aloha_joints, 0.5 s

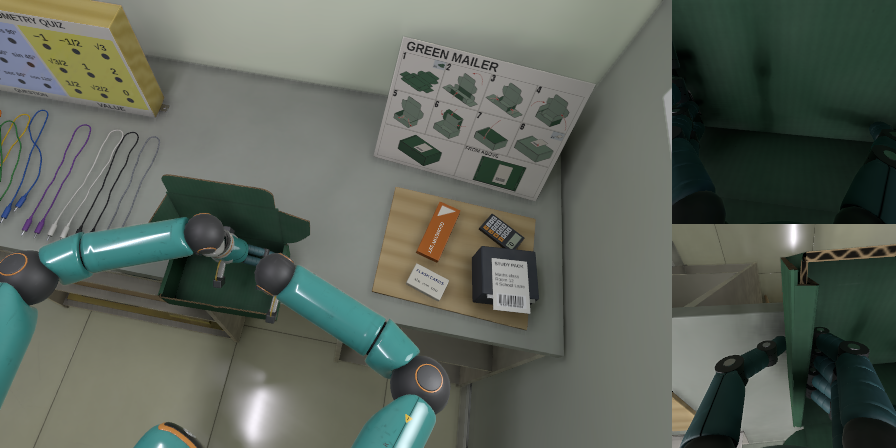R joints 80 43 -64 100 67 -84 -22, 506 -74 862, 20 7 -98, -7 100 6, 3, tips 0 -3 143, 12 17 144, -12 17 145. L joints 84 35 -68 84 70 -80 -21, 549 42 849, 18 -7 -98, -6 99 -9, 126, tips 0 98 130, 12 -93 135, -12 -93 134. Torso joints 459. Base. Camera 229 -231 1855, 41 7 -91, 23 -97 3
[1.473, 0.619, -1.180, 1.463, 1.214, -1.398, -0.367, 1.00, 0.000, 0.098, 0.130, 0.012, -0.093, 0.135, -0.012, -0.093, 0.134, 1.392, 0.753, -1.118, 1.742, 1.166, -1.471, -0.387, 0.03, 0.000, -0.003, 0.143, 0.012, 0.017, 0.144, -0.012, 0.017, 0.145, 0.459, 0.000, 0.000, 0.000]

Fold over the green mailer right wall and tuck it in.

[1.457, 0.630, -1.173, 1.467, 1.216, -1.371, -0.378, 1.00, 0.000, 0.094, 0.133, 0.012, -0.099, 0.130, -0.012, -0.098, 0.131, 1.435, 0.749, -1.117, 1.768, 1.178, -1.538, -0.355, 0.07, 0.000, -0.006, 0.143, 0.012, 0.019, 0.144, -0.012, 0.020, 0.145, 0.459, 0.000, 0.000, 0.000]
